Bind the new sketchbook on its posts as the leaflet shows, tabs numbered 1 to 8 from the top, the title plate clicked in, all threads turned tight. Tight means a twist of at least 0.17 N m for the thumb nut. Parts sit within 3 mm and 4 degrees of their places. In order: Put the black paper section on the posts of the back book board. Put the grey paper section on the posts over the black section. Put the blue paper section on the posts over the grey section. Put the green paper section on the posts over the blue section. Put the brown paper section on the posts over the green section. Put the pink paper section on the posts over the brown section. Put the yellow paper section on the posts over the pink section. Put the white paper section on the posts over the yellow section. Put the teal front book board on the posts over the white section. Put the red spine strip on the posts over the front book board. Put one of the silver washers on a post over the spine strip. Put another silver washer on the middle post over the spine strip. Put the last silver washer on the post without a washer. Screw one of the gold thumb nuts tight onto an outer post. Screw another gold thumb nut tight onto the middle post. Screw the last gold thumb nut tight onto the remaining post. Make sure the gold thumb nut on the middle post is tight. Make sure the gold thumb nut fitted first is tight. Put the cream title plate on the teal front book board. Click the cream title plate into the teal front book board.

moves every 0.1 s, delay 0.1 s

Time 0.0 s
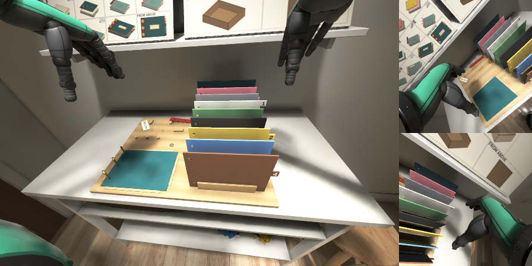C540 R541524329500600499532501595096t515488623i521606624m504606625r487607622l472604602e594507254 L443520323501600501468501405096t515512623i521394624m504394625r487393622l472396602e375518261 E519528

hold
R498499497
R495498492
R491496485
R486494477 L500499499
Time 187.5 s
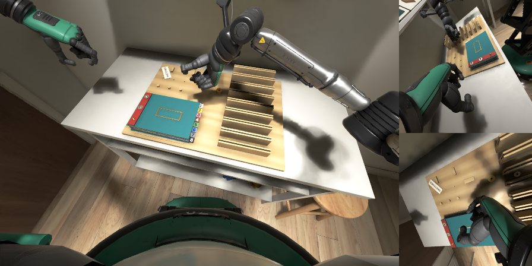C561 R487576346409541495536586537022t517521606i517573608m506544574r490540566l479539560e587555288 L407568351500600500400500497025t516481607i516426608m507457574r490460566l479461559e382537273 E501552

R514496504489514506500
R514497503488513507500
R515497504488513507500
R515497504488514506500
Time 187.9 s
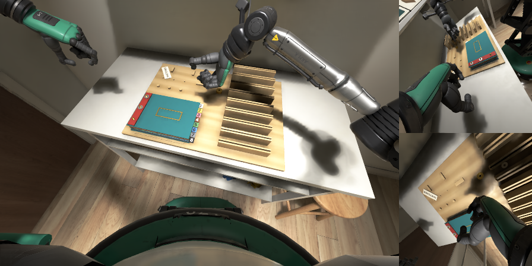C561 R493575348406532507533593515022t517521606i517573608m506544574r490540566l479539560e590557285 L407568351500600500400500497025t516481607i516426608m507457574r490460566l479461559e382537273 E501552

R514496503488514506500
R516498505490513506500
R521502509492510505500
R522506510495506503500
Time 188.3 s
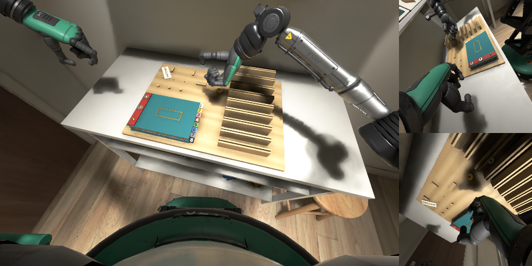C561 R501574352406527521526596495022t517521606i517573608m506544574r490540566l479539560e594557282 L407568351500600500400500497025t516481607i516426608m507457574r490460566l479461559e382537273 E501552

R518506509
R511504506
R505502503
hold
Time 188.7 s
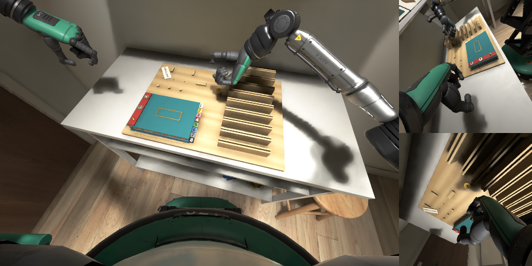C561 R506576354406526522525597492022t517521606i517573608m506544574r490540566l479539560e595557281 L407568351500600500400500497025t516481607i516426608m507457574r490460566l479461559e382537273 E501552

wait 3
Ri501499501m500500498r499500498l500500498
hold
hold
Ri501503501m499500498r500500498l500500499
hold
Ri501503501m499500498
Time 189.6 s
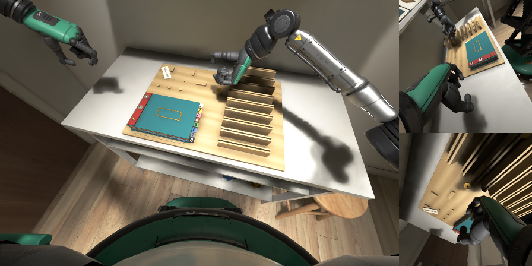C561 R506576354406526522525597493023t517521606i518574609m506544571r490540563l478540557e595557281 L407568351500600500400500497025t516481607i516426608m507457574r490460566l479461559e382537273 E501552

Ri501503501r500499499l500499499
Ri501503501m500499498
Ri501503501r500499499
Ri501503501r500500499l501500499
Ri501503501m500499499r500500498l501500499
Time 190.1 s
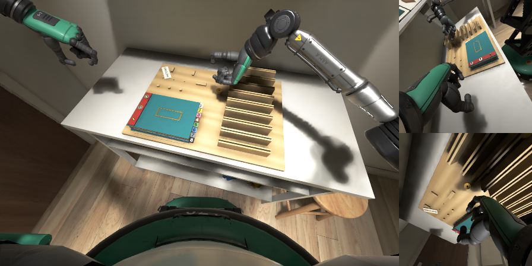C561 R506576354406526522525597493025t517521606i520579611m505543568r490539561l479539556e595557281 L407568351500600500400500497025t516481607i516426608m507457574r490460566l479461559e382537273 E501552

Ri501503501m500499499
Ri501499501m500499499
Rm500499499r500499499l500499499
Rm500499499
Ri501503501m500499498r500499499l501499499
Rr500500499
hold
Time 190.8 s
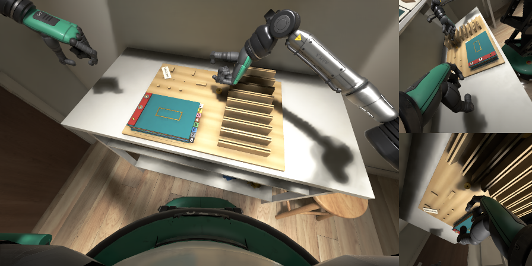C561 R506576354406526522525597493025t517521606i521580613m505541566r490538560l479538554e595557281 L407568351500600500400500497025t516481607i516426608m507457574r490460566l479461559e382537273 E501552

Ri501503500m500499499
Ri501503500m500499499
Ri501503500
Ri500503500m500500499
Ri500503500
Ri500503500
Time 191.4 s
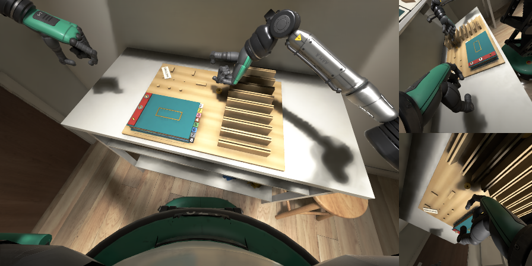C561 R506576354406526522525597493028t517521606i523587613m506540564r490538559l479538554e595557281 L407568351500600500400500497025t516481607i516426608m507457574r490460566l479461559e382537273 E501552

Ri500503500
Ri501520498
R501501500499500500500i501520498
R502503501498499501500i502520496
R502503501i501515496
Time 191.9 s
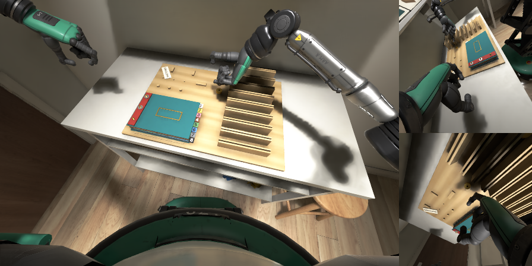C561 R506576354406526522525596492037t517521606i524607612m506540564r490538559l479538554e595558281 L407568351500600500400500497025t516481607i516426608m507457574r490460566l479461559e382537273 E501552

Ri501512497
Ri501509498
Ri501507498
Ri498493507
